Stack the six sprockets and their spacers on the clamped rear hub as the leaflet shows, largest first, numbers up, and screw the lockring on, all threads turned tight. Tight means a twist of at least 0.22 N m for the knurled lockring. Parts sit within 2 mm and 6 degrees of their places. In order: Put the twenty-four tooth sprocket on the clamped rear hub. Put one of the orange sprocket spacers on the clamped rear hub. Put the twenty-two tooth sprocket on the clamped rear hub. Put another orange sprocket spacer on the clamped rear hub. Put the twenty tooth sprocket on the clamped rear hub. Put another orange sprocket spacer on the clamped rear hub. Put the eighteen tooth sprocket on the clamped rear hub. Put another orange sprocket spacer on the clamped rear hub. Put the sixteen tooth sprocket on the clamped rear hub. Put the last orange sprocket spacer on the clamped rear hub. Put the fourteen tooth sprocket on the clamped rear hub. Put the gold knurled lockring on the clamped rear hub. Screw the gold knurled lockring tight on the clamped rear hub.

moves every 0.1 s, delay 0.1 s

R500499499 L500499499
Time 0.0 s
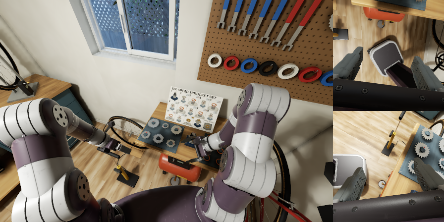C546 R518664326432573510479468592094e552555305 L434665331541590513583469453094e424554290

B501500496
B504499485
B507498470
R501500500 B510498456
B513497445
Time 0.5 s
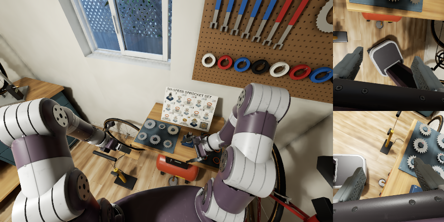C546 R518663326432573510479468592094e551555306 L434665332541590513583469453094e424554289

B516496436
B517496430
B517496428
B517495428
B516495432
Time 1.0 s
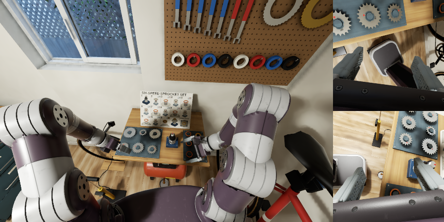C546 R518664326432573510479468592094e550555305 L434666331541590513583469453094e423554287

B515496440
B512497450
B509498463
B505499478
hold
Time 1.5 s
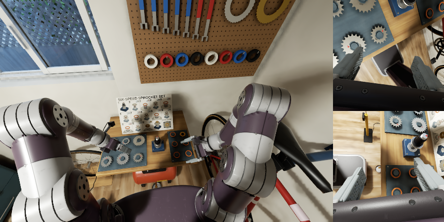C546 R518664325432573510479468592094e551555304 L433665331541590513583469453094e424554289

hold
hold
hold
hold
hold
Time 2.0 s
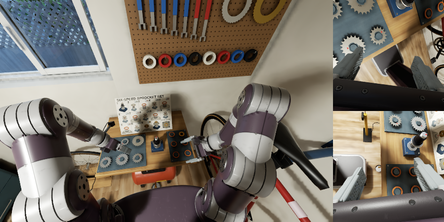C546 R518664326432573510479468592094e552555305 L434665331541590513583469453094e424554291

hold
hold
hold
L497501499501502502500
L490506498502506505500
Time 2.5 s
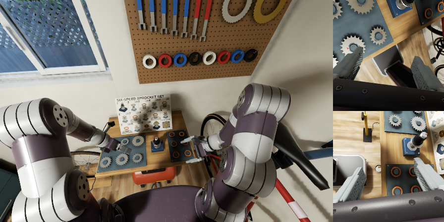C546 R518664326432573510479468592094e552555305 L433665331541590513583469453094e424554290

L480511498502512509500
L471515498504518513500
L461519499505523517500
L452521501506529521500
L446522504507536524500
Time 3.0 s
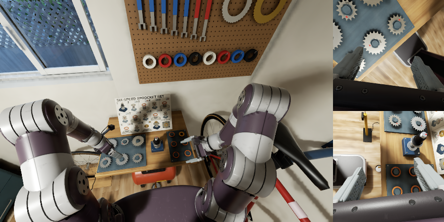C546 R518664326432573510479468592094e552555305 L418674331524597510568490427094e421557293

L440522509508542527500
L438520516508547529500
L439517523508552530500
L443515529507557530500
L451513534507561531500
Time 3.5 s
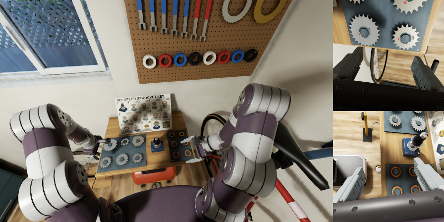C546 R518664326432573510479468592094e552555305 L387685340488597521484519403094e413567299

L463511537508564530500
L474509538509566529500
L487508535510568530500
L497505526511570532500
L502501515511568534500
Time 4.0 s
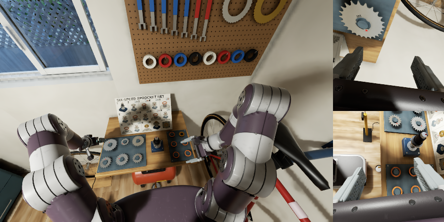C546 R518664326432573510479468592094e552555305 L374692360487581557401493488094e401581303

L503499504512562534500
L504498496513556532500
L506498490514551530500
L507498485514546527500
L508499482513541524500
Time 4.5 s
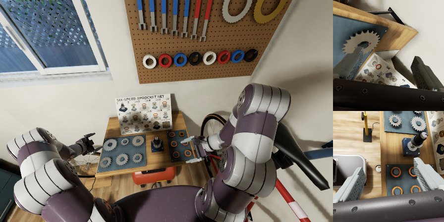C546 R518664326432573510479468592094e552555305 L376692360517566573459437566094e391591298

L509499481513535521500
L510500481512530517500
L508500482510525514500
L507500485509520510500
L505499489507514507500
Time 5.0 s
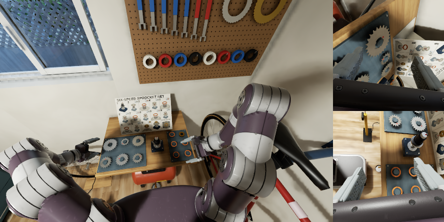C546 R518664326432573510479468592094e552555305 L380692351538559571521419555094e384596291

L503500493503508504500
L502499497
hold
L501499499
hold
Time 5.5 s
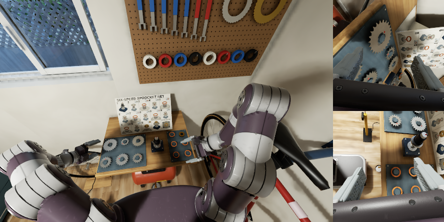C546 R518664326432573510479468592094e552555305 L381692348543558569530418549094e383597290

hold
L501498499501500500500
R500503503499503501463 L501501500501500500460
R498511512497508503500 L501507502500500500460
R496521523495514505500 L502511504500500500460
R494531533493521507500 L502513504500500500462
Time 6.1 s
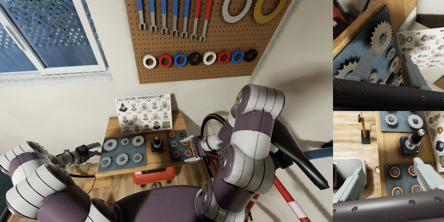C546 R517667330431571513487471595094e553557308 L381694349543557570530418549041e383599291

R494536538492525508500 L501513503
R494537540492527509500 L501513503
R494537539493527508500 L502513502
R494536539493526508500 L502514501
R494534536493524507500 L502514501500501500500
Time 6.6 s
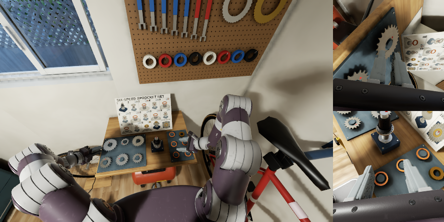C546 R514687351431564533534488593057e553579325 L382702351543557570530418549016e382606292

R494532531495519506500 L502513502
R493527525497514504500 L503513502
R493522519498510502500 L502512501
R495515513499507501500 L502509500
hold
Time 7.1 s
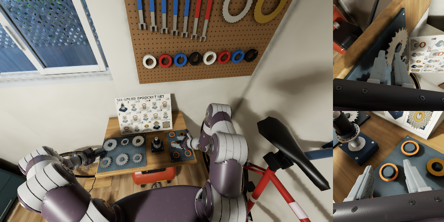C546 R510702365436562546558500582057e547597334 L383710352544557569530418549016e382614293

R501500501500501500500
R501499499
hold
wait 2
R502499499
L501498499
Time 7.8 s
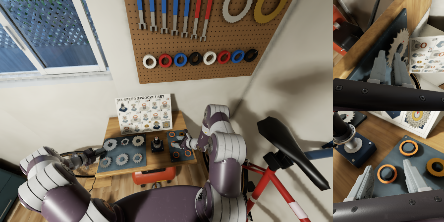C546 R510703366437562547559500580057e546598335 L383710352544557569530418549016e382615294

hold
hold
hold
R500500499 L501499500
R499502499 L502501501
R498503499 L502502502
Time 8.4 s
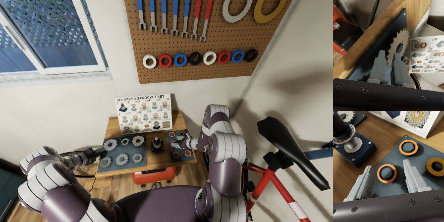C546 R510703366437562547559500580057e546598335 L383710353544557569530418549016e382615294

R497503499 L502502502
R497504498 L503501502
R498504498 L503500502
R498504499 L503499503
R498504499 L503499503
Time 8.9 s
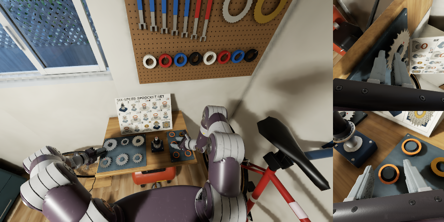C546 R508705366437562547559500580057e545601335 L384711354544557569530418549016e383616295

R498504499 L504499503
R498503499 L504499503
R498504499 L503499503
R498504500 L503499503
R499503500 L503498503
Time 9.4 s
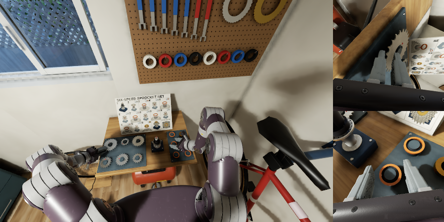C546 R506708366437562547559500580057e543603336 L385711356544557569530418549016e384616296

R501501500
hold
hold
hold
R501499499500500500480 L501499499500500500484
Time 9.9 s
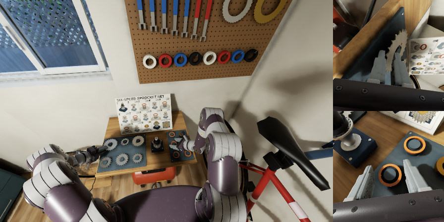C546 R506709366437562547559500580057e543604336 L386711357544557569530418549016e384616297

hold
hold
hold
R500496500 L501500499501500499500
R500488500 L502495499505500497500
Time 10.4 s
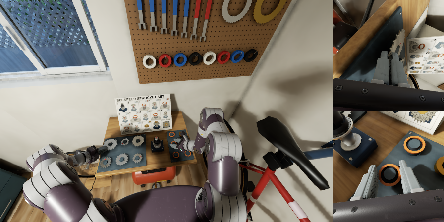C546 R506709366437562547559500580043e543604336 L385710357544556570530417547008e384616297

R499480498 L502489500511500493500
R497476495 L502484500518500489500
R494475491 L506480499521500487500
R491476487 L513473498521500487500
R490477484 L523469498519501489500
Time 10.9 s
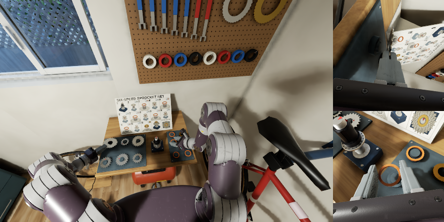C546 R505698363438562547560499580043e542594333 L388702358552525582513403521002e382625293

R490478483500500501500e490481486 L535470498515502491500
R490478484e490481482 L544474499510504493500
R490478484e490480481 L551479499506508496500
R490478484 L555483499503511498500
R490479484 L556486499501512499500
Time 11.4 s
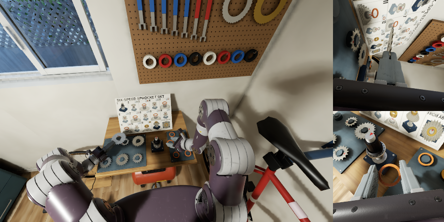C546 R499686355437562547560500580043e536583325 L409690358560502580501400501002e387623297

R490480485e491482481 L557487499501512499500
R492482487e493484479 L557487498501512499500
R494486490e496489484 L555488497501511500500
Re498495493 L552491498501510500500
L549495499501508499500
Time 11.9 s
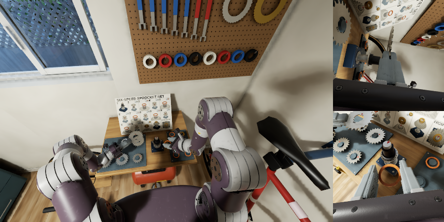C546 R494677349437562547560500580043e531573316 L438683357575501566501400500002e400616307

R501500500 L546498499500507499500
R501499499 L544500498500505500500
L543501497501504500500
L539502497501504500500
L532502498500503500500
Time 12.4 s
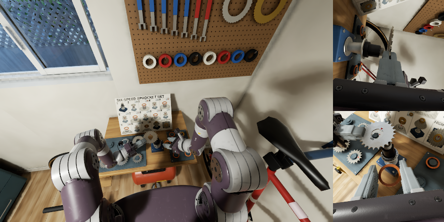C546 R494677349437562547560500580043e531573315 L462683356581500558500400500002e415615314

L523501499
hold
hold
hold
L500499499
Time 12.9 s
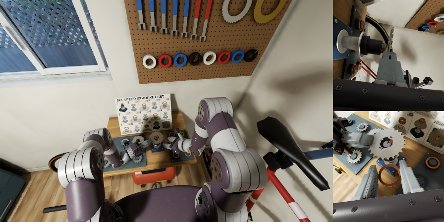C546 R494677349437562547560500580043e531573315 L469684356582501557501400500002e423616317

hold
hold
L501501499500501499500
L501503499
L500504500
L500504500
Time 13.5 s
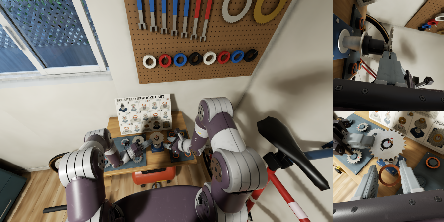C546 R494677349437562547560500580043e531573315 L469685356583500556500400500002e423617317

L500504499
L500504499
L500504499
L500504499
L500505499
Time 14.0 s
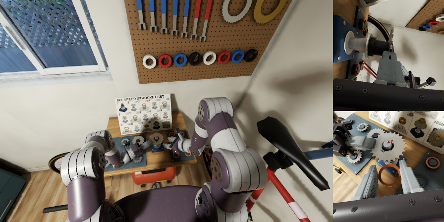C546 R494677349437562547560500580043e531573315 L469688357583500556500400500002e423620317

L501505499
L501504499
L501504499
L501504499
L501505499
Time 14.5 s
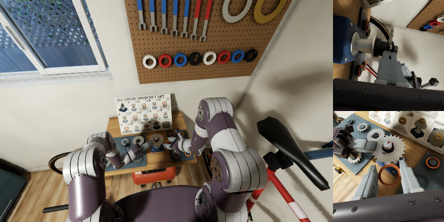C546 R494677349437562547560500580043e531573315 L469691357583500556500400500002e423623317

L501505499
L501504499
L501504499
L501504499
L501504499
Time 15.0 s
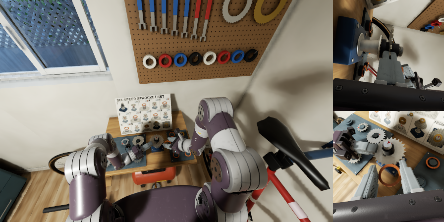C546 R494677349437562547560500580043e531573315 L469694357583500556500400500002e423626317

L501504499
L501503499
hold
hold
L501500499500500501511
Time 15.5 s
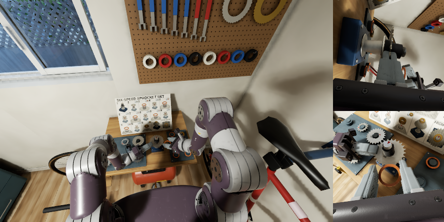C546 R494677349437562547560500580043e531573315 L469696357583499556499400500002e423628317

hold
hold
hold
R498500500 L496499496
R493501504 L488499491
R489502507 L482498489503502502500
